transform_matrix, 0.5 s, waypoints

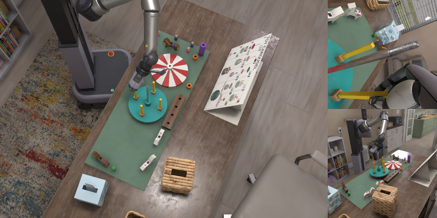R 241 -468 193, -21 14 -97, -56 -83 0, 2, tips 13 27 104, 14 46 105, 5 37 57, -8 35 50. Base. Camera 271 -1137 1671, 6 35 -93, 100 -8 4
matrix: 0.803 -0.556 -0.213 0.241 -0.537 -0.831 0.143 -0.468 -0.257 0.000 -0.967 0.193; gripper: 0.002; thumb: 0.013 0.027 0.104; index: 0.014 0.046 0.105; middle: 0.005 0.037 0.057; ring: -0.008 0.035 0.050
base: 0.000 0.000 0.000

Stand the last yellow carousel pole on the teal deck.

matrix: 0.803 -0.556 -0.214 0.239 -0.537 -0.831 0.143 -0.467 -0.257 0.000 -0.966 0.190; gripper: 0.000; thumb: 0.014 0.032 0.103; index: 0.015 0.041 0.104; ring: -0.008 0.036 0.050
